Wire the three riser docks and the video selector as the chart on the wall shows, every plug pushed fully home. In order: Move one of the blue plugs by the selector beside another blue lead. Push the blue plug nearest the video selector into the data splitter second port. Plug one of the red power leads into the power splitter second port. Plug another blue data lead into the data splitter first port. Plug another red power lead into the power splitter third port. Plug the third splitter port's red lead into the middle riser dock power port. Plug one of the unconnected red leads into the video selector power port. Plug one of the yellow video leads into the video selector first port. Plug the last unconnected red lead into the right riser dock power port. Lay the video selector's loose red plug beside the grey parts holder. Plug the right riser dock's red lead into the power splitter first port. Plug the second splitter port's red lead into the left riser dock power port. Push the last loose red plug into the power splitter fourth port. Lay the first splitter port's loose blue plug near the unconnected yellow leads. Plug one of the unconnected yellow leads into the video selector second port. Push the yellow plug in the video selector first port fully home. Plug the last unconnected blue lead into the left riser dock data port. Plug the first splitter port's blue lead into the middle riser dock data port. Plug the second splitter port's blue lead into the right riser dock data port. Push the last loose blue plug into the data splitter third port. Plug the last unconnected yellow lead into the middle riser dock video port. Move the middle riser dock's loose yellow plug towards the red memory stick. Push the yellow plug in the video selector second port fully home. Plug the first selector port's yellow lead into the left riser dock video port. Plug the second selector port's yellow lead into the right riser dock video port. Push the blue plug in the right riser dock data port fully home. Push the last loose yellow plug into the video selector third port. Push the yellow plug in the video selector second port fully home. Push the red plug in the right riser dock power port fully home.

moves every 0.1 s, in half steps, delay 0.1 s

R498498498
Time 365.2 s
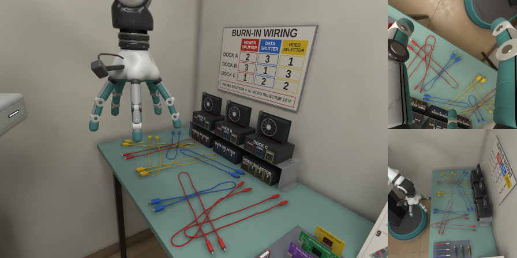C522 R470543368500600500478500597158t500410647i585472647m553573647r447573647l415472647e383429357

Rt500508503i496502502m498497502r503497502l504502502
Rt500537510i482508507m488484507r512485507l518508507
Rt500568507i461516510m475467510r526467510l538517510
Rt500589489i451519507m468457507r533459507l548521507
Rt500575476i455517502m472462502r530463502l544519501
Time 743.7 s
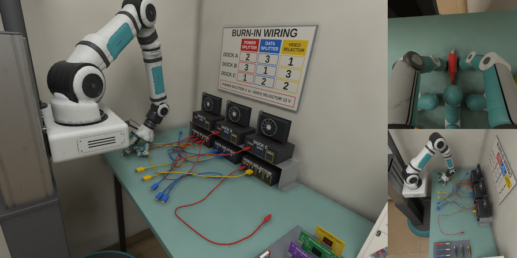C522 R434627483450582471527547584035t500472645i529491646m516522608r513483593l474492608e451479472

Rt500517497i486504495
Rt500520494i484505493
Rt500526486i485505492
R502502500502502498500t500524486i485504491
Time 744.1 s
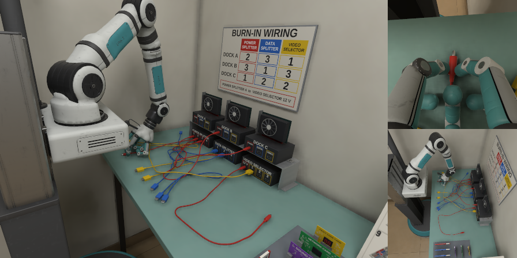C522 R434626482450581470527547584027t500483646i517497642m516522608r513483593l474492608e451479472

Rt500520488i485501491
Rt500515491i485496492
hold
hold
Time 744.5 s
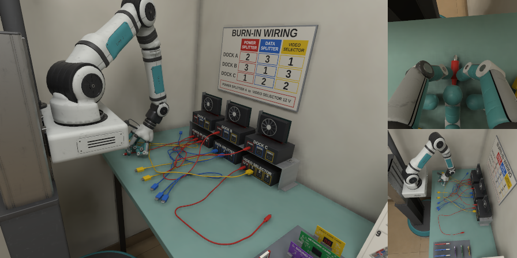C522 R434626482450582470528547584024t500488644i516501641m516522608r513483593l474492608e451478472

R502496504
R502484504
R500466498t500510494i486492493
R500454496
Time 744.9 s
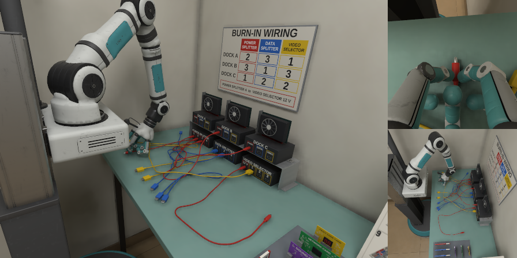C522 R434623483451582471528547584022t500492642i516504640m516522608r513483593l474492608e449475470

R500468496
hold
hold
hold
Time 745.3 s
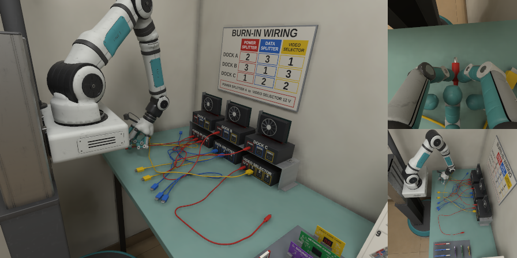C522 R434619483451582471528546584022t500492643i516504640m516522608r513483593l474492608e448472467

hold
R502482496504512496500
R506464496507524487500
R518456505508536479500
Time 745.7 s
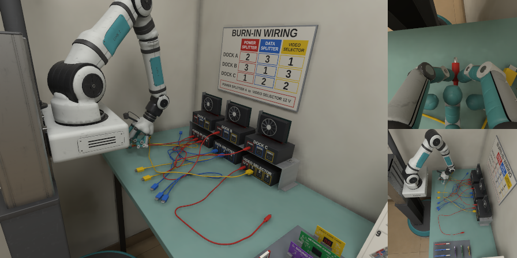C522 R435615483452585478537543582022t500492643i516504640m516522608r513483593l474492608e447468462

R531458516508546475500
R544468523506550477500
R550478524504552480500
R548484520503554486500
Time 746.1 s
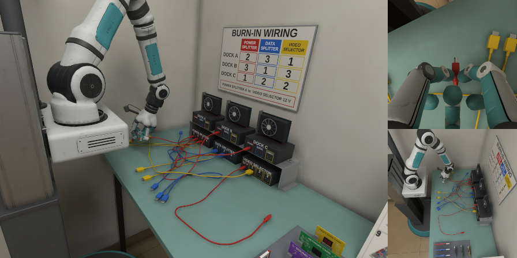C522 R444609488463593497571530563022t500492643i516504640m516522608r513483593l474492608e444459451

R541486513501556492500
R537488509500558494500
R535490505500558496500
R530492504500556498500
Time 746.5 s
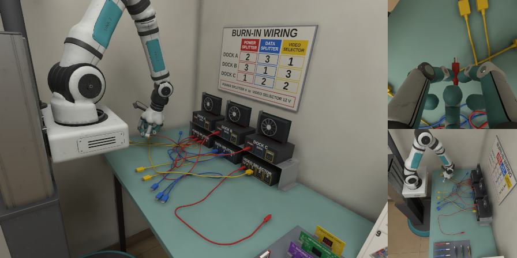C522 R453606491470595512593526526022t500492643i516504640m516522608r513483593l474492608e445456446

R528492504500556500500
R528490504500558500500
R528492504500558498500
R526494504500556498500
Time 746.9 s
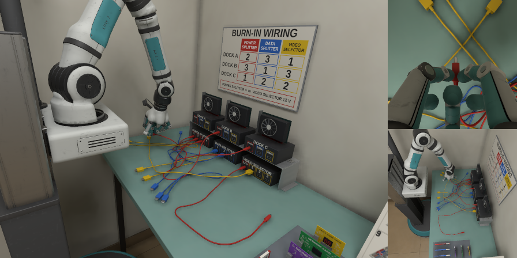C522 R460605493478595523595526484022t500492643i516504640m516522608r513483593l474492608e445455442

R526494504500556498500
R528494504498552494500
R531494506493550491500
R531496506493550491500
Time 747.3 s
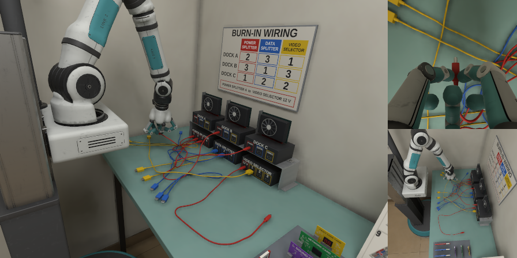C522 R466604494492596527582522447022t500492643i516504640m516522608r513483593l474492608e443453440

R531498506495552490500
R533500505499552492500
R533502505503550492500
R534504503507552493500
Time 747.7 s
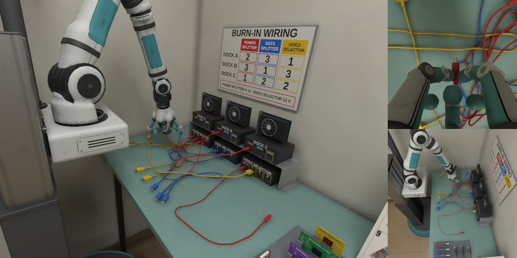C522 R474604496508596525556517419022t500492643i516504640m516522608r513483593l474492608e442454442

R536508503512556497500
R540510501514558497500
R544512502514558497500
R546514502516554499500
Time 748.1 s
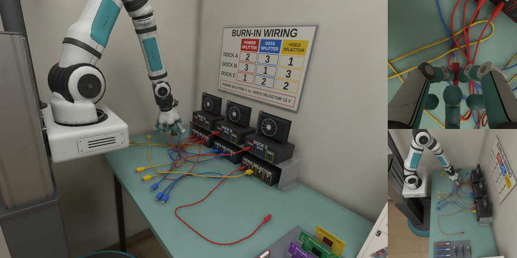C522 R484607497522594527518524404022t500492643i516504640m516522608r513483593l474492608e445456445

R548516500518548501500
R548516498518542499500
R548518496519528492500
R542522495519508486500
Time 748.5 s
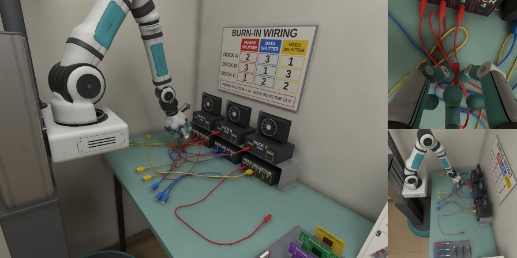C522 R495610498532589531490536407022t500492643i516504640m516522608r513483593l474492608e451460449

R536522493519498482500
R534522495519498482500
R543530511515508485500
R557542530509522489500
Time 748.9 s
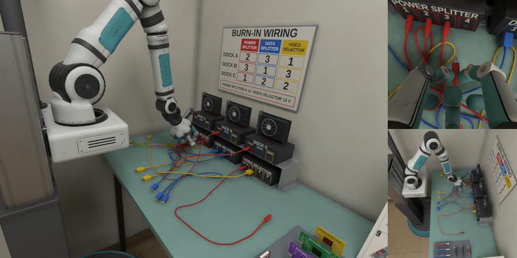C522 R504616499543580541494548413022t500492643i516504640m516522608r513483593l474492608e459467454

R553540536506526494500
R536528527502522498500
R519512515500512500500
R506502504
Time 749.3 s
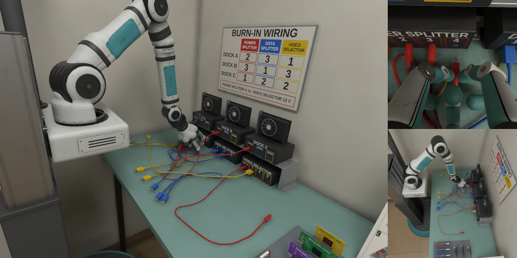C522 R513623505551578536482550415022t500492643i516504640m516522608r513483593l474492608e463476461

hold
hold
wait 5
R506498504498502504500
R513496509495504508500
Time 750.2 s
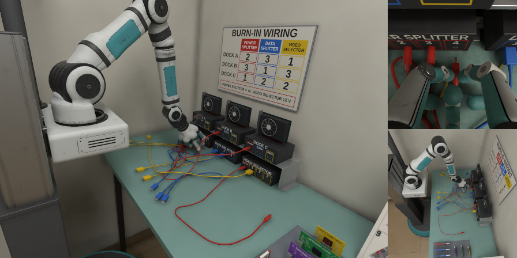C522 R513623505550579535481550415022t500492643i516504640m516522608r513483593l474492608e463476461

R515496509
R510498505
R508498503
R506498504
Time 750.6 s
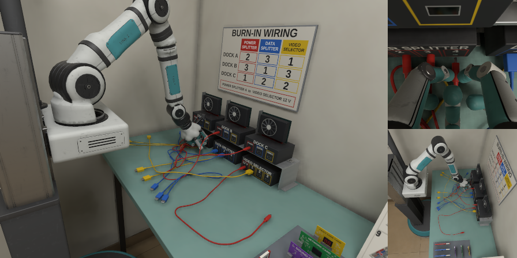C522 R516623507548581533478547415022t500492643i516504640m516522608r513483593l474492608e463476461

R504498502
R504498502
R506498502
R506498502502500498500
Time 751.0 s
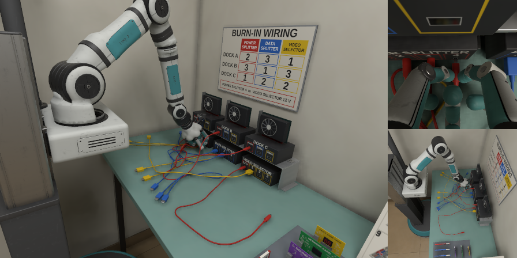C522 R516623508548581533479547415021t500492642i516505640m516522608r513483593l474492608e464476461

hold
R504498502
hold
hold
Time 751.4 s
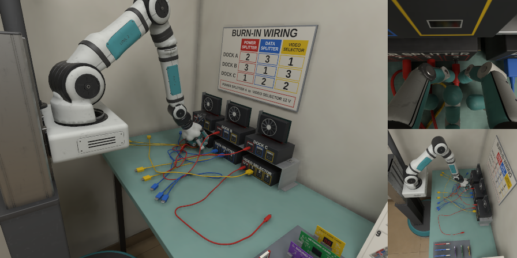C522 R517623508549581533479548415021t500493642i516506640m516522608r513483593l474492608e464477461

R504498502504500496500
R504498504506500494500
R506498506506500494500
R506496506506500494500
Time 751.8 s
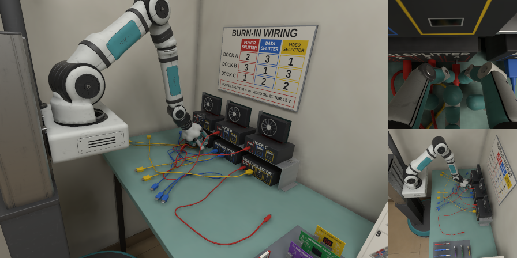C522 R517623509551579535480550416020t500494641i516506639m516522608r513483593l474492608e464477462

R508496505505500492500
R508498505505500492500
R508498505506500494500
R508496505506500494500
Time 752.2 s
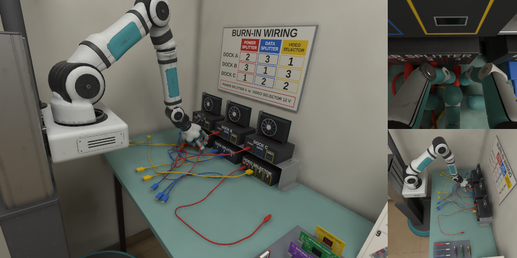C522 R517623509555575537483553417020t500495641i515508639m516522608r513483593l474492608e464479463

R506496500
R504496496
R502496496502500498500
hold
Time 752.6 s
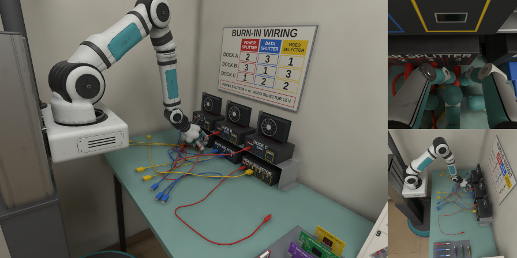C522 R517623509556573538484555418020t500494641i515508639m516522608r513483593l474492608e464479463

hold
Rt500490507i502495499
Rt500481506i507495500
Rt500486502i505490500
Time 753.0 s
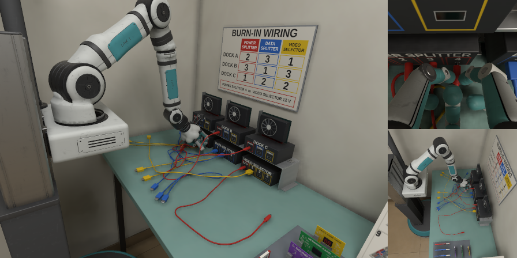C522 R517623509556573538484555418023t500490644i516506638m516522608r513483593l474492608e464479463

Rt500486501i505491500
Rt500495500i510491504
Rt500501500i515492506
Rt500508497i511495505
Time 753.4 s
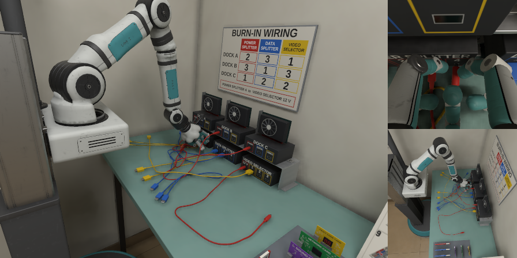C522 R518623509557573538484555418032t500476646i525495641m516522608r513483593l474492608e464479463

Rt500509497i510496504
Rt500502500i512495504
Ri515493504
Rt500499500i516492504
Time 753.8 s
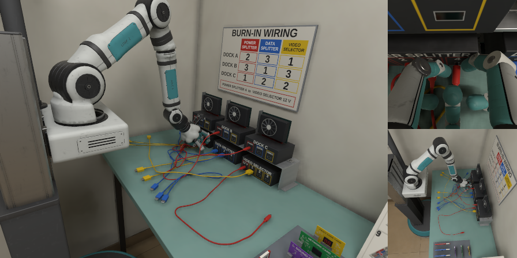C522 R517623509557573538484555418028t500482644i532493644m516522608r513483593l474492608e464479464

Ri515490504
R504496500500500500500i514489503
R496484494500504504500i514488503
R487472489503510510500t500499500
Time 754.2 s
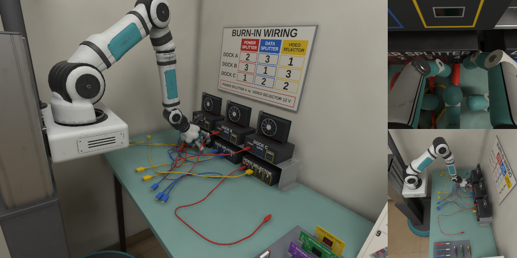C522 R517623508557573538483555418028t500482644i535491645m516522608r513483593l474492608e463478463

R485468487505524518500t500498501i510491503
R485470487506534528500i502498502
R487472487509538533500t500499502i492506500
R489474487513538531500i489507499
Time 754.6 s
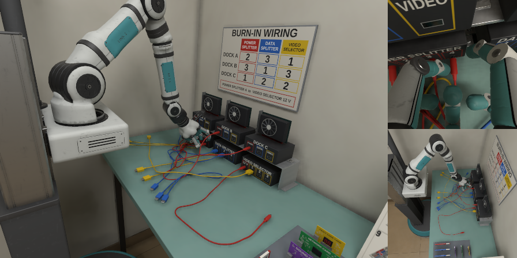C522 R513617506551580530459554427029t500480644i545483648m516522608r513483593l474492608e459470458

R493478489514534527500i491505498
R493480491512530523500t500501500i494502499
R495484492509522517500
R497488492509514511500
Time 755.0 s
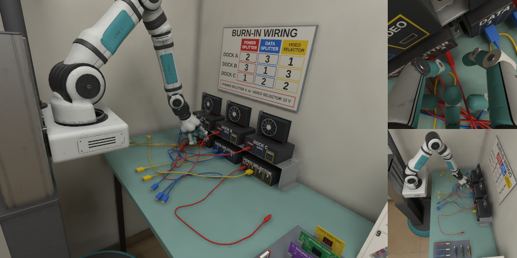C522 R511612504542587527433550446029t500481646i534489647m516522608r513483593l474492608e457466453

R499496492504508506500
R500498496
hold
hold
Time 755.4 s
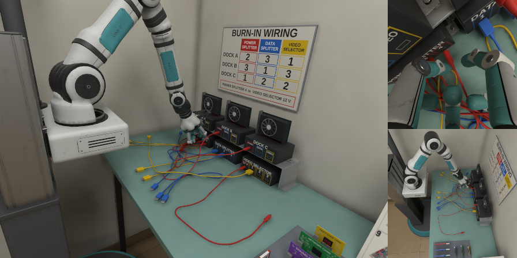C522 R511612503540587527428549451029t500481646i533489647m516522608r513483593l474492608e457465453

Rt500507501i495502490r494508508
Rt500514503i492503466r480527515
Rt500515501i494502468r473536514
Rt500512499i499500475r480527508
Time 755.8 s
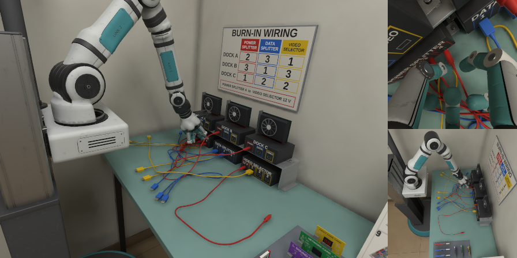C522 R511612504540587527428549450010t500490649i524492625m516522608r501499603l474492608e457465453

Ri502499490r488516503
hold
Rr497504501
hold
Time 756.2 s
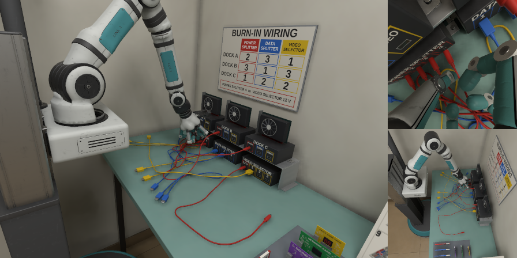C522 R511612504540587527428549450020t500499647i525492609m516522608r485520608l474492608e457465453

hold
Rt500507493i494502502l506502502
Rt500518484
Rt500518482i494502502l507502502
Rt500515481i493502502l507502502
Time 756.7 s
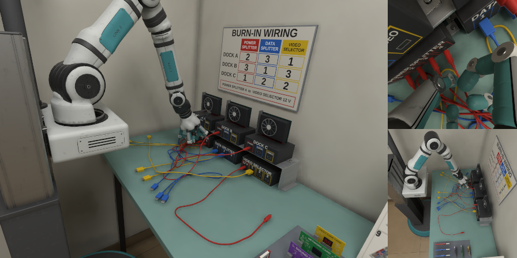C522 R511612504540587527428549450029t500512636i521493611m516522608r484522609l479493611e457465453

Rt500510483i493502502l507502502
Rt500507483i493503501l507502501
Rt500505483i493503501l507502501
Rt500503484i493502501l507502501
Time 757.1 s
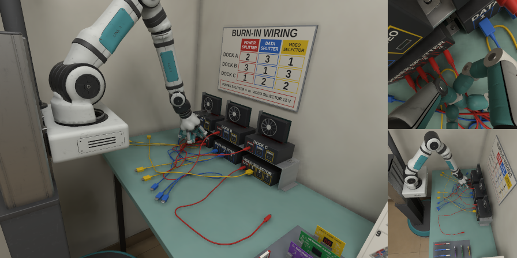C522 R511612504540587527428549450038t500526613i514496613m516522608r484522609l486495613e457465453

Ri493502501l507502501
Ri493502500l507502500
Ri493502500l507502500
Ri493502500l507502500
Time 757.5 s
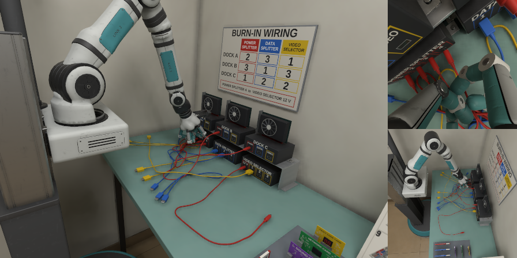C522 R511612504540587527428549450039t500528599i508498617m516522608r484522609l492497616e457465453

Ri492502500l507502500
Ri493501501l507502500
Ri494500501l506501501
Ri496500502l505501501
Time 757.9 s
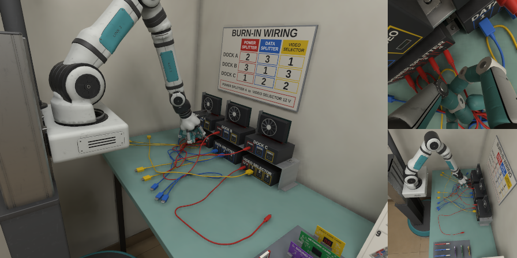C522 R511612504540587527428549450039t500528600i506500625m516522608r484522609l494499624e457465453

Ri497499503l504500502
Ri497499503l503500503
Ri498499503l502500503
Ri499499504l501500503
Ri500499504l500499504
Ri501499504l499499504
Ri502498504l499499504
Ri503498505l498499504
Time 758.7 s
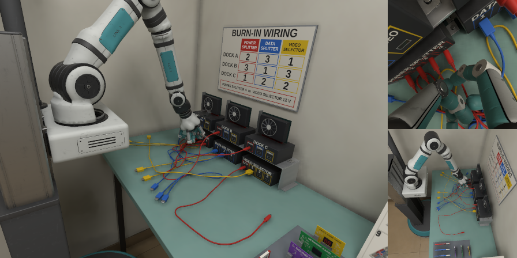C522 R511612504540587527428549450039t500528600i508498636m516522608r484522609l492498635e457465453

Ri503499504l497499504
Ri498501502l503501502
Ri504499504l497499504
Ri505498505l495499505
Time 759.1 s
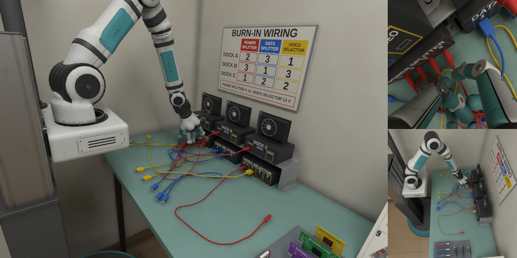C522 R511612504540587527428549450039t500528600i510497640m516522608r484522609l491497639e457465453

Ri506498505l493498505
Ri505498504l494498505
Ri503499502
hold
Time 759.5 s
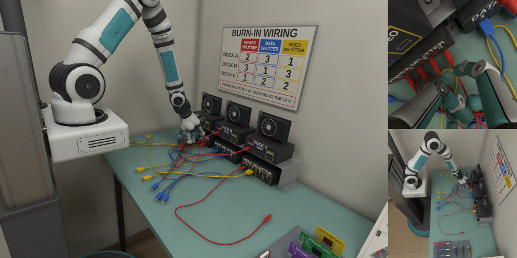C522 R511612504540587527428549450039t500528600i517494646m516522608r484522609l484495646e457465453

hold
hold
hold
R508524503500498502500
R515546507502498502500
